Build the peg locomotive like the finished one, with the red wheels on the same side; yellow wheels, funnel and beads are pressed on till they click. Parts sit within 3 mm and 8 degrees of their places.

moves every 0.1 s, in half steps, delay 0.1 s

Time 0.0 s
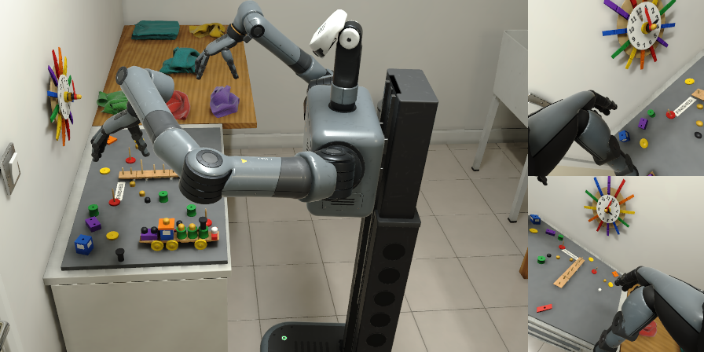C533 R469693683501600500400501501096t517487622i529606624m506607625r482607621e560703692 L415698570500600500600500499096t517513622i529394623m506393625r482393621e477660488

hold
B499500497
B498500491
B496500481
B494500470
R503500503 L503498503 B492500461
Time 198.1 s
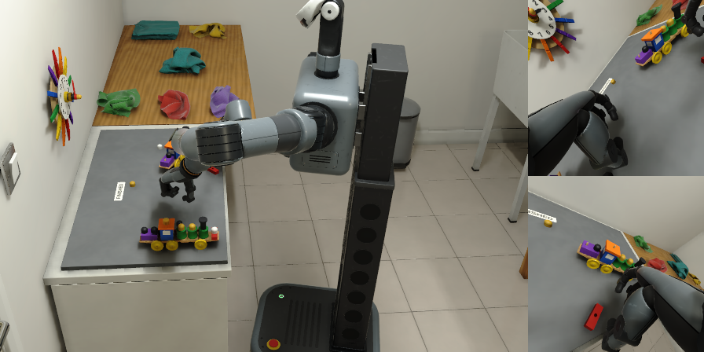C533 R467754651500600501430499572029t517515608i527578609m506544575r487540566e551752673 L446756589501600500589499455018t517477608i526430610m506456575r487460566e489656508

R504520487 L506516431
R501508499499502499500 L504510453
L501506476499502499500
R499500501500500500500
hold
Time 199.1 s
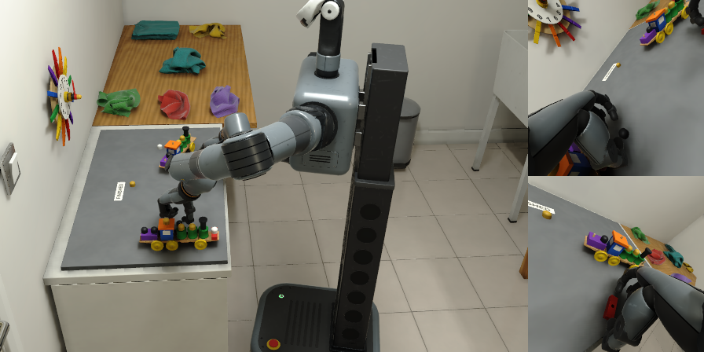C533 R467761650500600501433499574029t517515608i527578609m506544575r487540566e554752673 L447759577501600500588499453018t517477608i526430610m506456575r487460566e498656502

hold
hold
hold
Rt500505500i500495501
hold
Ri500495500
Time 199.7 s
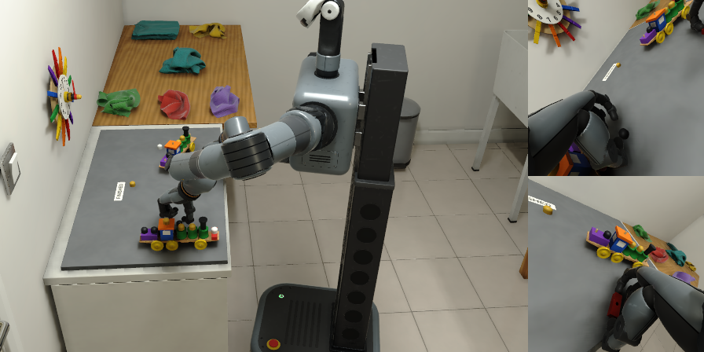C533 R467762650500600500433500574025t517518608i526574609m506544575r487540566e555752673 L447759578501600500588499453018t517477608i526430610m506456575r487460566e498656502

Rt500501500i500499500
Rt500501499i500498499
Rt500503499i499495498m500500497r500500497
Rt500505499i499494498
Rm500500497r500500497
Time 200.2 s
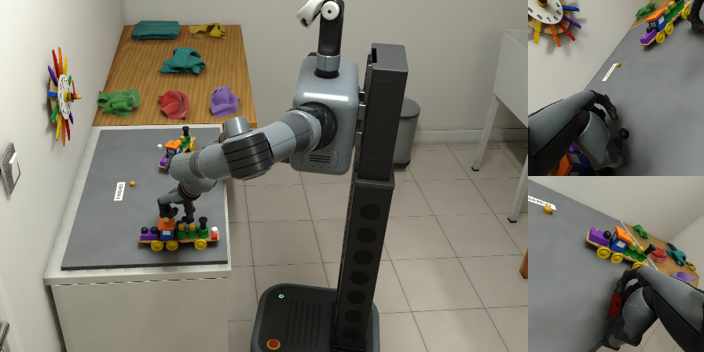C533 R467762650500600500433500574023t517519607i526572609m506544572r487540564e555752673 L447759578501600500588499453018t517477608i526430610m506456575r487460566e498656502

Rt501507499i500494499m500500497r500500497
Rm500500497r500500497
Rm500500497r500500497
Ri499494498m500500497r500500497
R500490503
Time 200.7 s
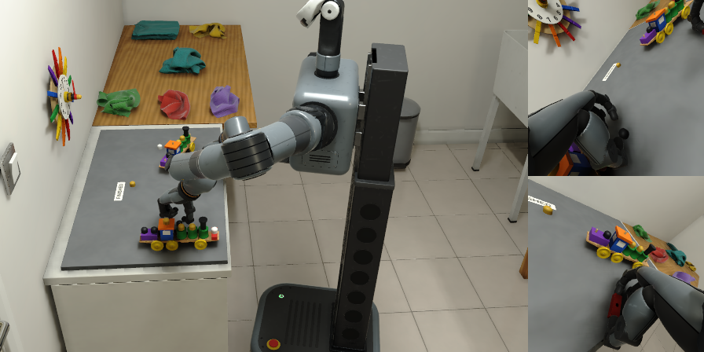C533 R467762650500600500433500574022t517519608i526572609m506544568r487540560e555752673 L447759577501600500588499453018t517477608i526430610m506456575r487460566e498656502

R497470509m500500497r500501498
R488454524501494501500
R474448547500488500500
R467446563500484500500m500501498r500501499
R463446570500480500500e458496534
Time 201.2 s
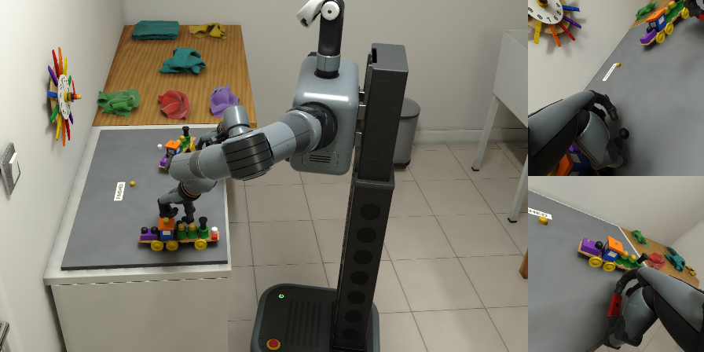C533 R463752657500600500429500570022t517519608i526572609m506544565r487541558e548752675 L447759577501600500588499453018t517477608i526430610m506456575r487460566e498656502

R461446571500480500500
R461446574501480501500
R463446573501482501500
R463446573501482501500e448484544
R461450571500482500500e453480549
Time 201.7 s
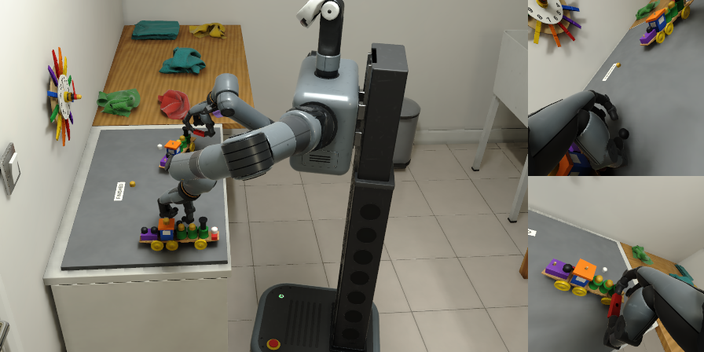C533 R452738676501600500417500555023t517520608i526572609m506545564r487542557e535749685 L447759577501600500588499453018t517477608i526430610m506456575r487460566e498656502

R461460574500482500500e461480540
R468488561501484501500
R479528538501490501500
R492556520501494501500
R499566507
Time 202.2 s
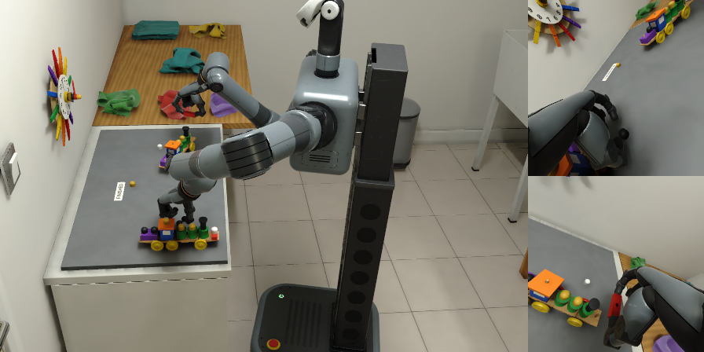C533 R444738692501600501409500543023t517520608i526572609m506545564r487542557e534747691 L447759578501600500588499453018t517477608i526430610m506456575r487460566e498656502

R500562500
R500548500
R500530500
R501514499
hold
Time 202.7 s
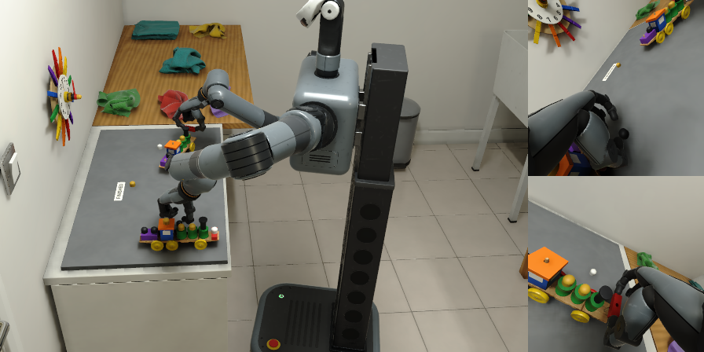C533 R444749692500600501409500542023t517520608i526572609m506545564r487542557e541749690 L447759578501600500588499453018t517477608i526430610m506456575r487460566e498656502

hold
hold
R497506500499504499500
R496512499499508496500
R497512500
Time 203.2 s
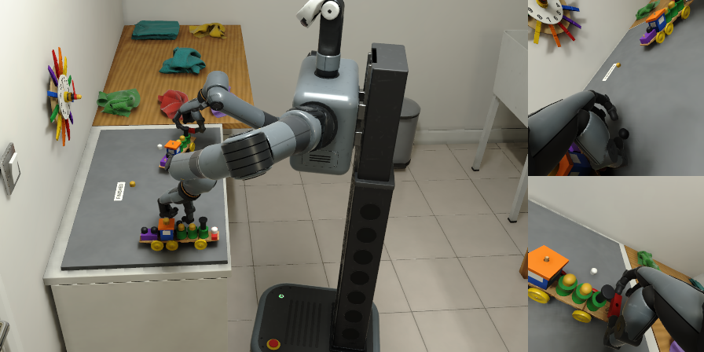C533 R443750692502600500411501545023t517520608i526572609m506545564r487542557e541749690 L447759578501600500588499453018t517477608i526430610m506456575r487460566e498656502

R500510500499502499500
R500510500
R500506500
hold
hold
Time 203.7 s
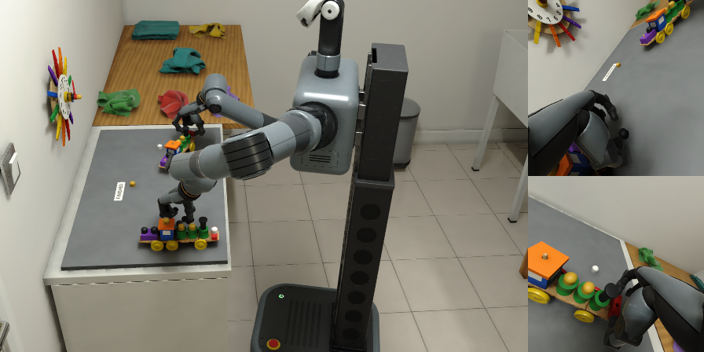C533 R443752692502600500411502546023t517520608i526572609m506545564r487542557e541749689 L447759578501600500588499453018t517477608i526430610m506456575r487460566e498656502

R500510500
R500518500
R500518500
R500510500
R500504500
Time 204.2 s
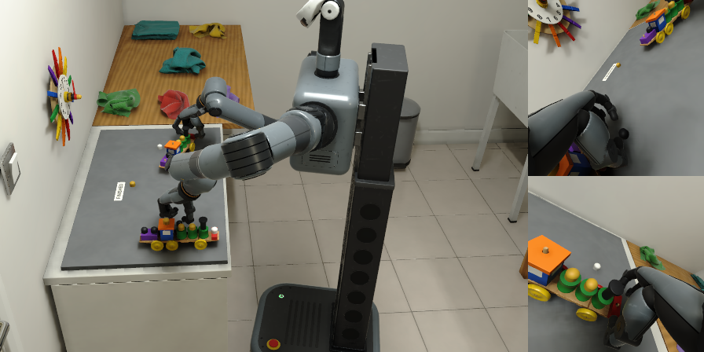C533 R443755692502600500411502546023t517520608i526572609m506545564r487542557e543750689 L447759578501600500588499453018t517477608i526430610m506456575r487460566e498656502

hold
hold
Rt502505499i500495499 L500514500499500501500t500498500i500504500
Rt501502500i500498500 L501528501t500496500i499506500
Rt500499500i500501500 L501528501t500496500
Rt499498500 L500520500i499506499
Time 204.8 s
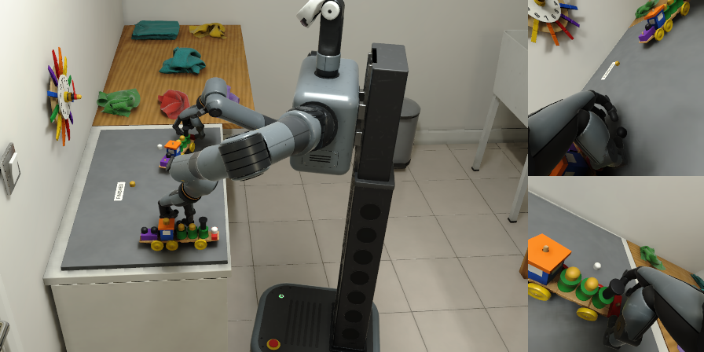C533 R443755692502600500411502546023t517519608i526573610m506545564r487542557e543750689 L447762578501600499588499453013t517474608i526434610m506456575r487460566e495658503

Ri500502500 L501510499t500498499i499506499
R501496501t500497500i500502500 Lt500498500i500506500
R501476501t500495502i500506501m500500502r500499501 Lt500497500i500505500
R500454500t500496501i500504501m500499505r500499505 Lt500501500i500501500
R491430497500496500500m500498507r500499505 Lt500499499i500502498m500500499
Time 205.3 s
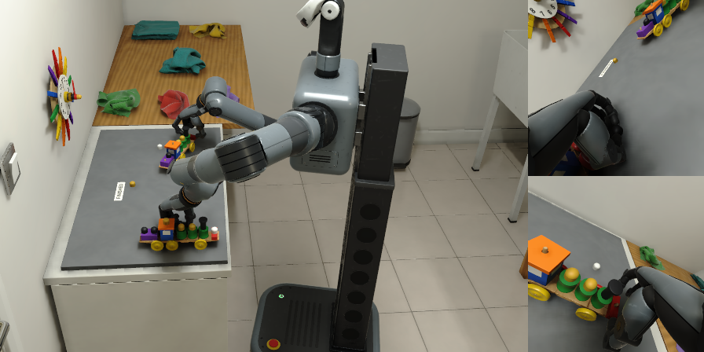C533 R443750692502600500411502546031t516514609i527578610m506545566r487541559e540749689 L447764577501600499588499453007t517472608i525441610m506456575r487460566e495658503

R483418495500490500500t501500500m500499507r500499506 L499496501t501496498i500504497m500500497r500500497
R466432492501480501500m500500506r500499505 L497480509t501494498i500505497
R449458489501470501500 L495464523m500500497r500500497e496482510
R440482487500466500500r500500502 L485464555501504501500t501494498i500506498m500500497r500500497
R439498485499466501500m500500501r500500501 L477474584500506500500m500500497r500500497
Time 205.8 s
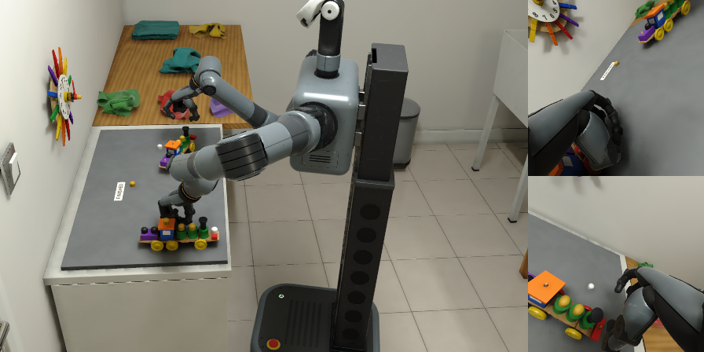C533 R434736689502600501404501529031t517514609i527579610m506544574r487540566e524744692 L446759581500600500588500452006t517471607i525442608m506456571r487460563e492656506

R438510487500464503500 L473480597500508500500t501494498m500500497r500500497
R439520485500464503500 L472480601500508500500m500500497r500500497
R449538486500470503500 L474480601500508500500
R462554491500478503500 L476480599500508500500i499506497m500500497r500499498e442496580
R479566496499488501500 L474480598501506501500
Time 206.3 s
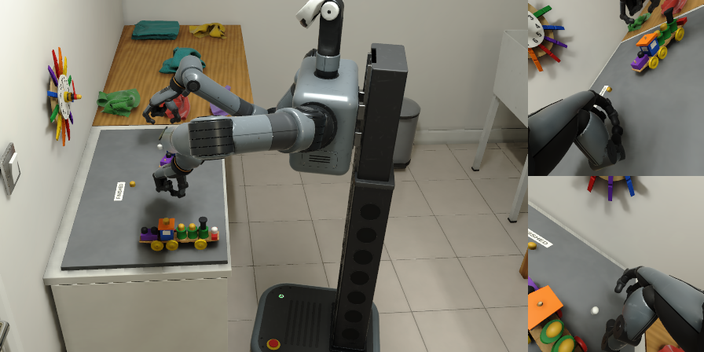C533 R418743685501600502400501497031t517514609i527579610m506543575r487540566e518741694 L438753610501600499584499445005t517470607i525442609m506456566r487459558e473655525

R493570499 L473478599501506501500
R499560499500498500500 L473480599500508500500m500499498r500499499
R501542499 L474480598500508500500
R501524499 L474480595501508501500
L477482587501506501500
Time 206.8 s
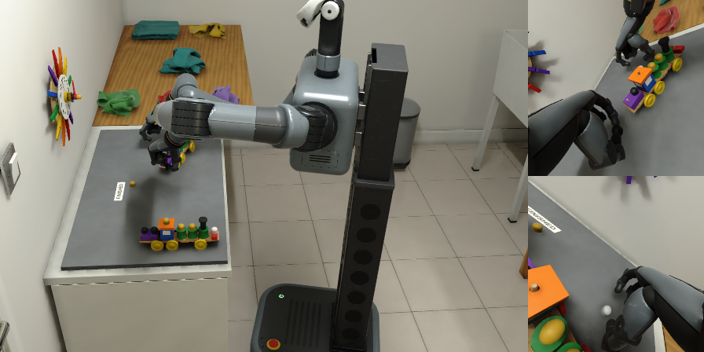C533 R417757685501600501400501494031t517514609i527579610m506543575r487540566e523743693 L430748638501600499580499440006t517470607i525442609m506455563r487458557e463657546

L484496562503504500500
L491510535
L496510513
hold
hold
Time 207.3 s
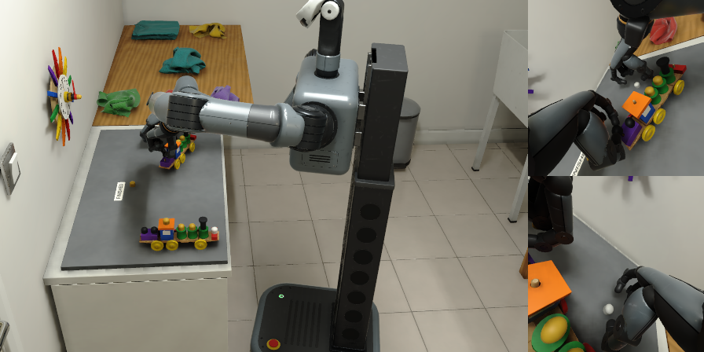C533 R417757685501600501400501494031t517514609i527579610m506543575r487540566e523743693 L427748647501600500579499438006t517470607i525442609m506455563r487458557e461659554

hold
R501514501500500503500t500503499i500498499
R501528501t500505498i500495498
R501528501i500496499
R501518501t500504499i500496499
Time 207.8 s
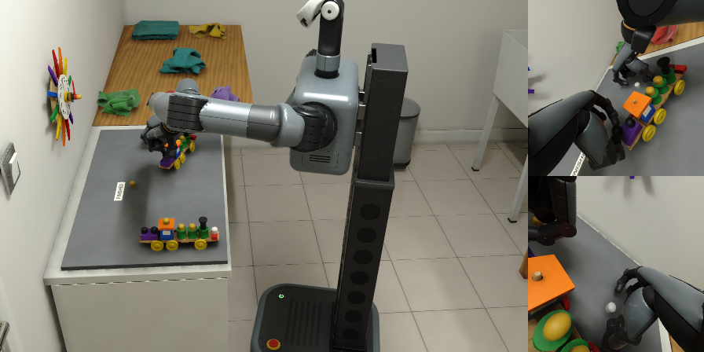C533 R417761685499600501400500494026t517517608i527575609m506543575r487540566e525744693 L427748647501600500579500438006t517470607i525442609m506455563r487458557e461659554

R500508500t500504500i500495500
hold
R500500500t500503500i500495500
Rt500502500i500495500
R500500500500502500500t500502500i500495500
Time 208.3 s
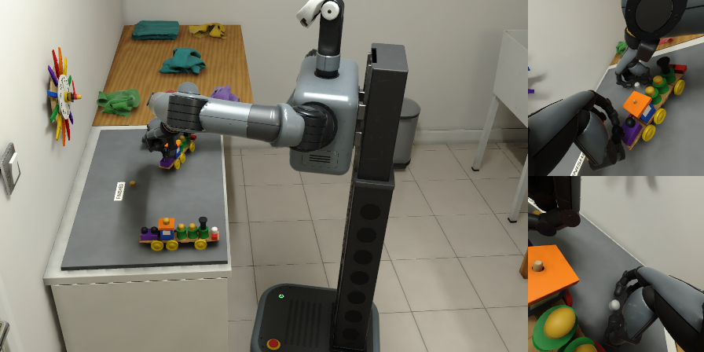C533 R417763685499600501400499494017t518522608i526568609m506543575r487540566e526745693 L427748647501600500579500438006t517470607i525442609m506455563r487458557e461659554

Rt500503500i500495500
Rt500503500i500495500
Rt500504500i500495500
Rt500504500i500495500
Rt500504500i500495500 L500500500
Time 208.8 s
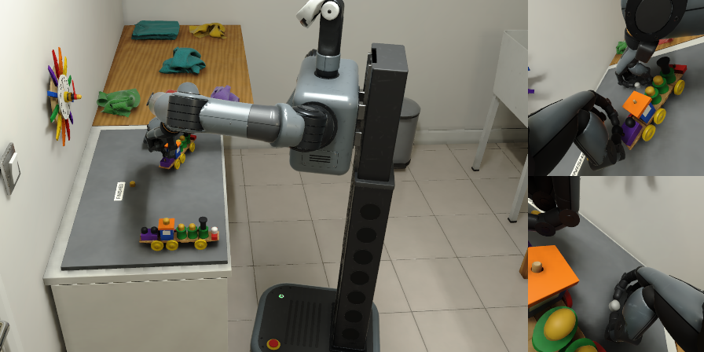C533 R417763685499600501400499495008t518527608i525560609m506543575r487540566e526745693 L427748647501600500579500438006t517470607i525442609m506455563r487458557e461659554

Rt500503500i500495500
R500496500t499500500i500499500
R501480501t500501499i500498499
R501460501t501503498i500498498m500500497r500501498
R503434500t501505498i500496498r500500497
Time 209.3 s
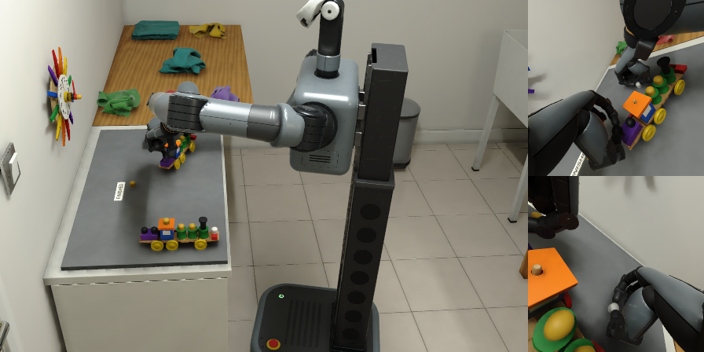C533 R417760685499600501400499495005t517529607i525557609m506543575r487540566e524744693 L427748647501600500579500438006t517470607i525442609m506455563r487458557e461659554

R510420501i499495498m500500497r500500497
R528420505t500503501i500497501m500500503r500500502
R550428512t499503502i500498502r500500503
R570444518t499503502i500498502
R565464516t500504501
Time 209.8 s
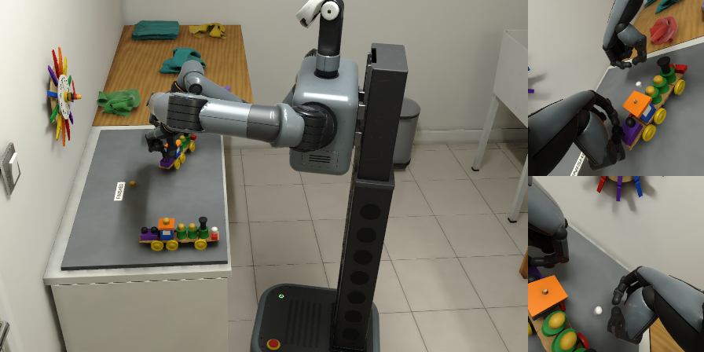C533 R425740687499600501400499495000t518535607i524552609m506543575r487540566e524743696 L427748647501600500579500438006t517470607i525442609m506455563r487458557e461659554

R535488509t500505500
Rt500505500
R497502500t500500499
Rt501502498i500497498m500500499r500500499
Rm500500497r500500497
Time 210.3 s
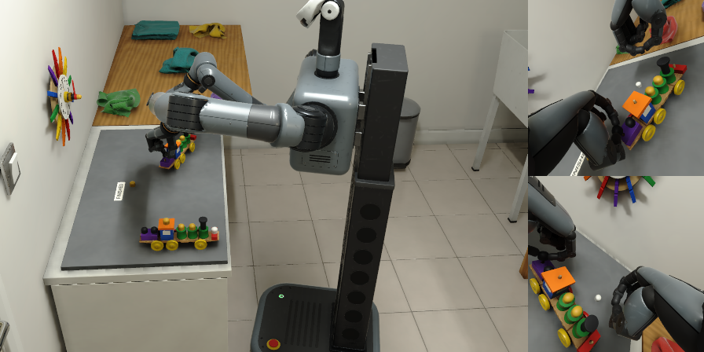C533 R431737689499600501400499495000t517538608i524551609m506544575r487540566e527744697 L427748647501600500579500438006t517470607i525442609m506455563r487458557e461659554

Rt501504499i500496498
Rt500501499i500500499
R500502500t500493500i501509500m500500501r500500501
Rt500486501i502517500m500500502r500500503
Rt500485501i502517501m500500502
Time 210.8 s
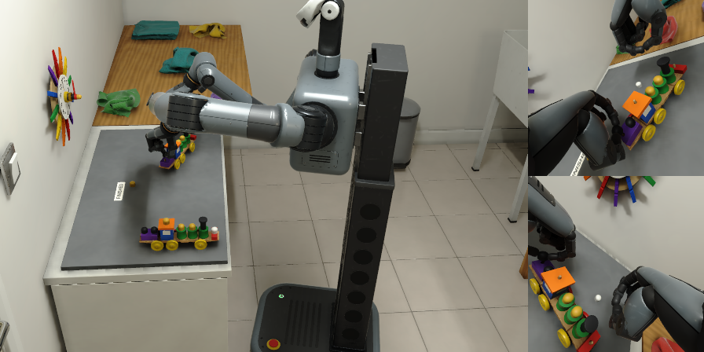C533 R432737689499600501400499495000t517536607i525555608m506544573r487540564e527744697 L427748647501600500579500438006t517470607i525442609m506455563r487458557e461659554

hold
hold
R484504496
R465512491i500501500
R452528486
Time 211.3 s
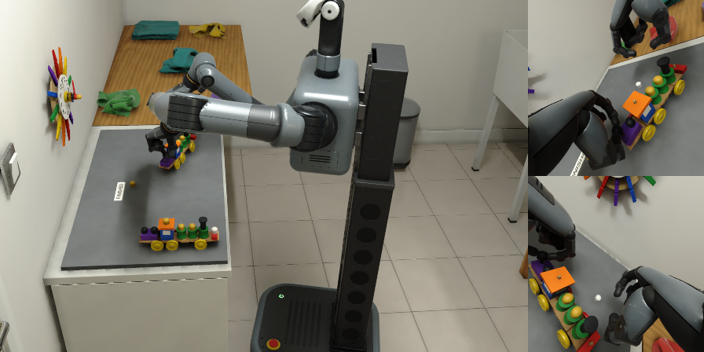C533 R429738688499600501400499495017t517523608i526569609m506544574r487540567e524743696 L427748647500600500579500438006t517470607i525442609m506455563r487458557e461659554

R445544485501498499500
R456558488
R473564493
R489560497499500501500
R497546500
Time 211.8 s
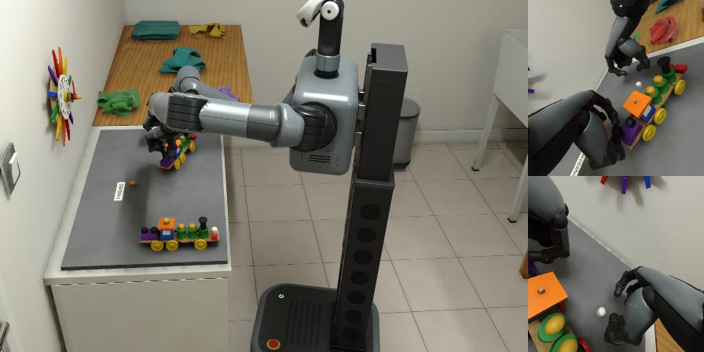C533 R418752685501600502400501494017t517523608i526570609m506544574r487540567e523743694 L427748647501600500579500438006t517470607i525442609m506455563r487458557e461659554

R500528500
R501512499
hold
Lt502494498i499507496r500499499
Rt500502500i500499500
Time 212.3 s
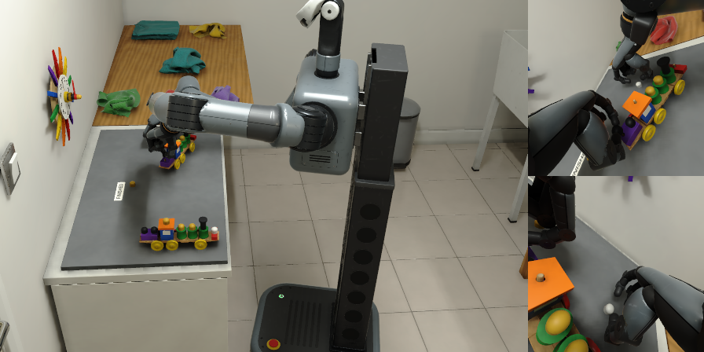C533 R418757685500600501400500494017t517523608i526570609m506544574r487540567e524744694 L427748647501600500579500438006t517470607i525442609m506455563r487458557e461659554

R501510501t500505500i500495500
R500524503501502501500
R500528503i500495500
R500520500i500495500
R501512499t500501500i500495500
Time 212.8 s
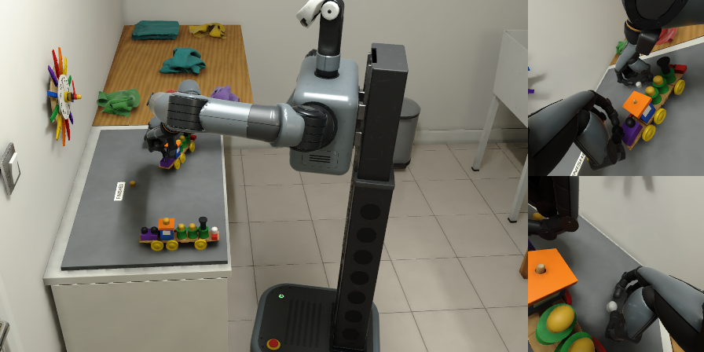C533 R418761685500600502400500495010t517528608i526564609m506544574r487540567e526745693 L427748647501600500579500438006t517470607i525442609m506455563r486457556e461659554

Rt500502500i500495500
R500500500t500503500i500495500
Rt500504500i500495500
Rt500500499i500499499
Rt501502498i500497498m500500499r500500498
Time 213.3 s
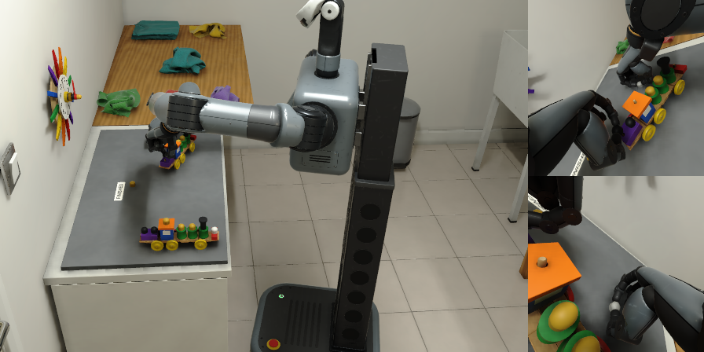C533 R418762685499600502400500495005t517530609i525558610m506544574r487540567e527745693 L427748647501600500579500438006t517470607i525442609m506455563r486457556e461659554

R500482500t501505497i500495496m500500497r500500497
R500458500
R506430503t501506498i500494497m500500497r500500497
R516410504t501504499i500496498m500500497r500500497
R537410508t501503499i500497499m500500497
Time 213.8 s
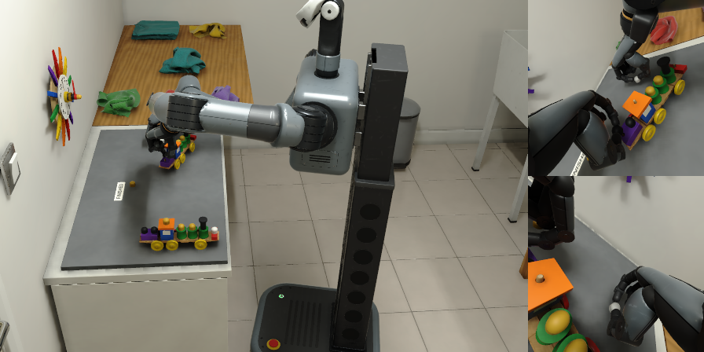C533 R419751686499600502400499495004t517530607i525558609m506544571r487540563e523743695 L427748647501600500579500438006t517470607i525442609m506455563r486457556e461659554

R565424516i500496499m500500497r500500497
R585450519t501504499i500496498m500500497r500501498
R594472521i500495497m500500497r500501498
R577508519t501505498m500500497r500501498
R548544511t501506498i499494497m500501498r500501498
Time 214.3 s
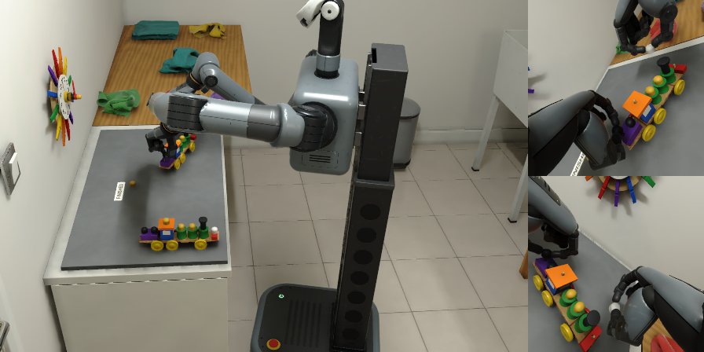C533 R438737691498600502400499495004t517530608i525557609m506544566r487541559e534746697 L427748647501600500579500438006t517470607i525442609m506455563r486457556e461659554

R524558507m500501498r500501498
R509552503t502504499i500496498
R501532501t502503499i500497498m500500501r500500501
R500512500
Rm500500503r500499502
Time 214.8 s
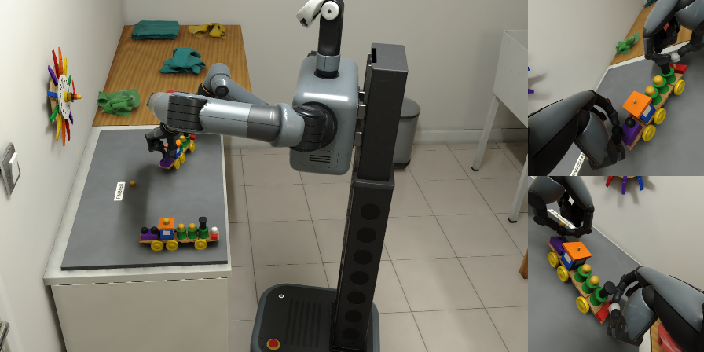C533 R443748692499600502400500495005t517530608i525557609m506545565r487542558e543748696 L427748647501600500579500438006t517470607i525442609m506455563r486457556e461659554

Rt501503499
hold
R497502497 L500506500
R494504494 L497514500
R496506496 L497514500
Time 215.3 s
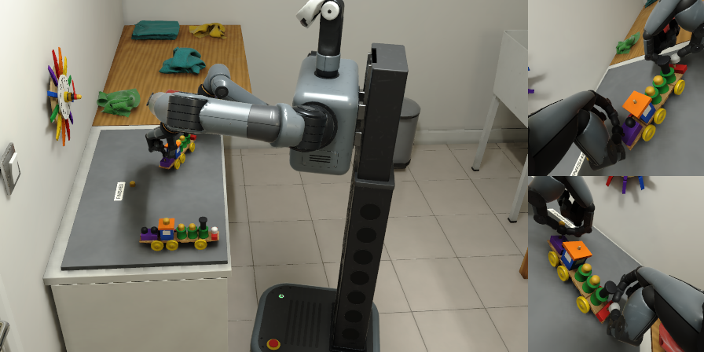C533 R443749692499600502400500495005t517530608i525557609m506545567r487541559e543748696 L427749647500600500579500438006t517470607i525442609m506455563r486457556e461660554

R499506499
R500508500 L501504499
R500510500 L501508499
R500510500 L500510500
R500508500 L500508500
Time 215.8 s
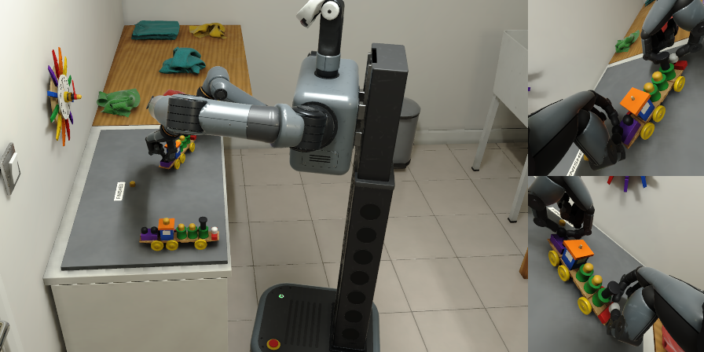C533 R442751691500600502400500495005t517530608i525557609m506545567r487541559e544748695 L427752647501600500579500438006t517470607i525442609m506455563r486457556e461661555

L500504500
R500502500
hold
hold
R500506500 L500506500
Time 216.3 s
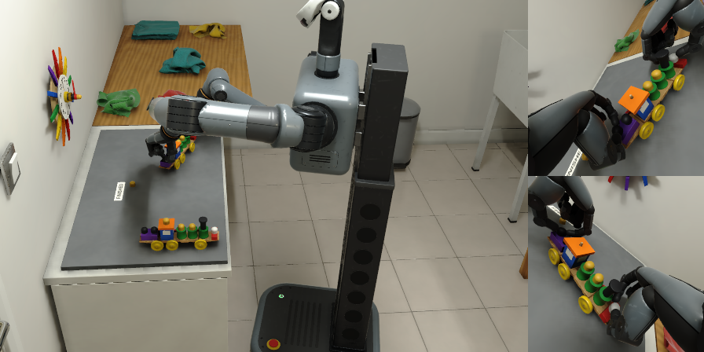C533 R442752691499600502400500495005t517530608i525557609m506545567r487541559e544748695 L427753647501600500579500438006t517470607i525442609m506455563r486457556e461662555

R501512499t501506497i499494496m500499501r500500501 L500510500t502487495i499513492m500501502r500501502
R501516499t502512495i499489493 L500514500t504477488i498521484
R500522500t503518492i499484490m500500499r500501500 L500520500t506470483i498526478
R500526500t505522489i498480486m500501498r500501498 L500524500m500500499r500499500
R500530500t506525487i498477484m500500497 L500526500i498527478r500499499
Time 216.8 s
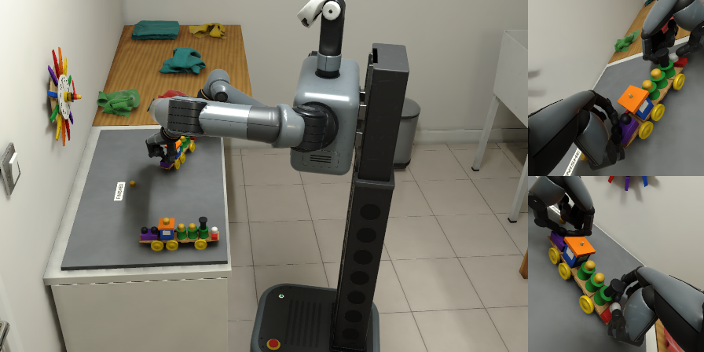C533 R442753691498600502400498495004t515531607i525557608m506544567r487542560e545748695 L427754647500600501579501439004t516470607i525442608m506456565r487458558e460663555

Rt507527485i498475482m500500497r500501498 L499528499t506470482i498527479
R497528500499498496500t508530483i498473479 L499526499
R497520500m500501499r500500499 L499518499
R499512501r500500499 L499510499
R499506501 L499504499
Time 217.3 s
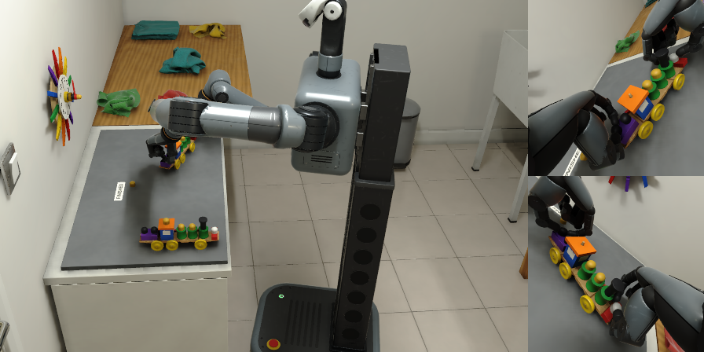C533 R442753691498600501400498495003t514531607i525558608m506545564r486543557e545748695 L427754647500600501579501439004t516469607i525442608m506456564r486457557e460663555

R499500501 L499498499
hold
R499502501 L500500500
Rt508528480i498473476 Li498528476m500499499
hold
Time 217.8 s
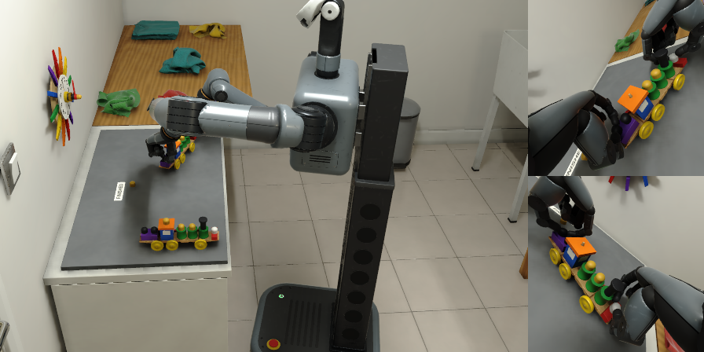C533 R442752691499600501400499495003t514532608i525558610m506545564r486543557e544748695 L427753647500600500579500439003t516468607i525442609m506456564r486457557e461662555

Rt506523487i498478483 Lt505478487i498523483
R500502500t502508496i499491495 Lt501492497i499509496m500501501
R500500500t500499500i500501500 Lt500501500i500499500
Rt500498500
Rt500498500i500503500 Lt500502500i500498500
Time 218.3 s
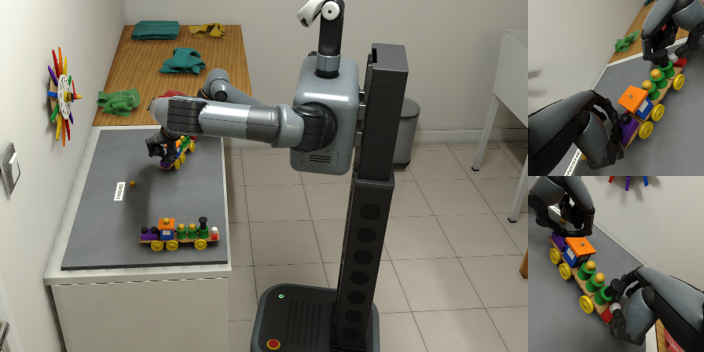C533 R442752691499600501400500495004t514532608i525558610m506545564r486543557e544748695 L427753647500600500579500438005t515470607i525441610m506456564r486457557e461662555

Rt500497500i500503500 Lt500502500i500498500
R500496500t501494500i501507500m500500502r500499502 L499498499t501505500i501493500m500500502r500501501
R500482503t502495500i501507500m500499505r500499505 L497482497500498500500t501510500i501489499m500500506r500501505
R502464510t502497500m500498507r500497506 L489468492500496500500t502506500i501492499m500501507r500503507
R505450527t502500500m500499507r500498506 L470480474500488500500t501502500m500500507r500502507
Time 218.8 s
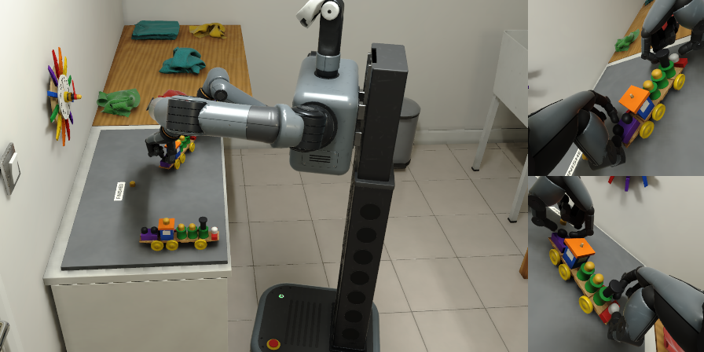C533 R442749692499600501400500495013t515526608i526566610m506544567r487542560e542747696 L426751646501600500579500439017t516478607i526432609m506456568r487458560e461660553

R508446544i500500499m500500506r500499505 L449504455500478500500m500500505r500501505
R506448551499500499500 L437524444500474500500i500501500
R506452551t501500500r500500502 L434532444500472500500m500500502
R505464541m500500501 L440534447500474500500
R505476527r500500501 L447528454500476500500
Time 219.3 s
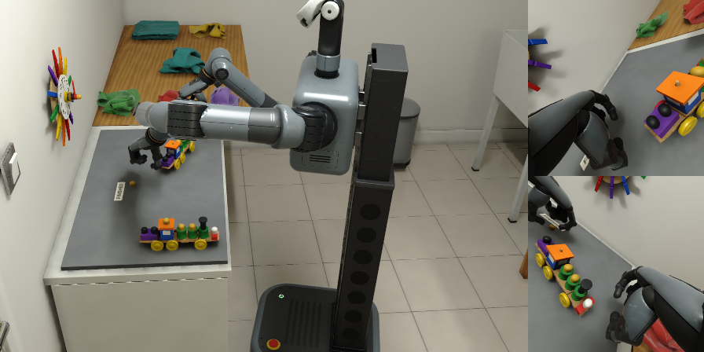C533 R444735704500600501400500494013t517526608i526566609m506544574r487540566e536744702 L410755632501600500591499460018t517478607i526431609m506456575r487460566e461664549

R504488513 L460522464500482500500
R501496504501500499500 L473516476499488501500
L487508487
L496502496
hold
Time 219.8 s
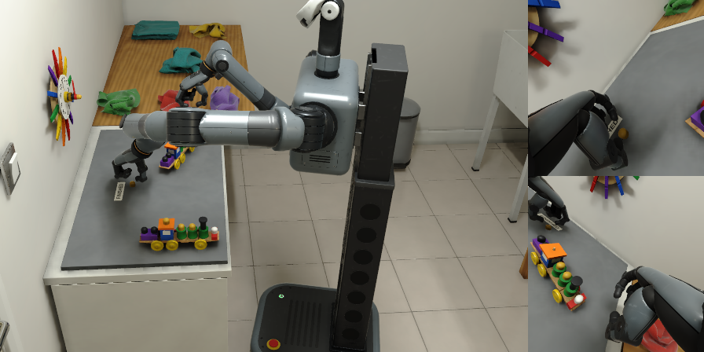C533 R444734706501600501400501494013t517526608i526566609m506544575r487540567e535743703 L404759626501600500595499469018t517478607i526431609m506456575r487460566e461666549

hold
L501514501t500495500i499505500
L501528501
L501528501i499505500
L501518501500502500500t500498500i499505500
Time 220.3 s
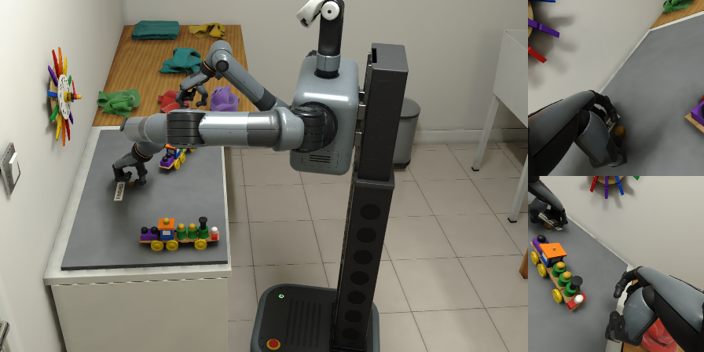C533 R444734706501600501400501494013t517526608i526566609m506544575r487540567e535743703 L404763626501600500595499469011t517473607i526436609m506456575r487460566e461669550

L500508500t500498500i499505500
Lt500498500i500505500
L500500500t500497500i500505500
Lt500499500i500501500
Lt500499499i500501499
